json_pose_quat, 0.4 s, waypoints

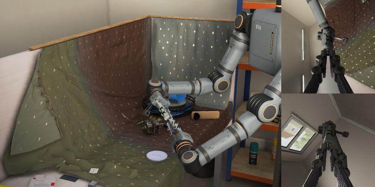R 519 -59 282, 8 97 -25, -77 -10 -63, 6. L 522 -9 269, -6 -97 24, 46 -24 -85, 6. Camera 1111 1415 906, -29 -90 -31, -95 31 -1
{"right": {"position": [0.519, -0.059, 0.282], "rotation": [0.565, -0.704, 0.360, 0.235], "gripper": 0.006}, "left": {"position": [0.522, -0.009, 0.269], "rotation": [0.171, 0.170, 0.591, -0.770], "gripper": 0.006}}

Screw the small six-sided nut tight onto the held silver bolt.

{"right": {"rotation": [0.369, -0.432, 0.663, 0.487], "gripper": 0.000}, "left": {"rotation": [0.532, 0.442, 0.426, -0.583], "gripper": 0.000}}
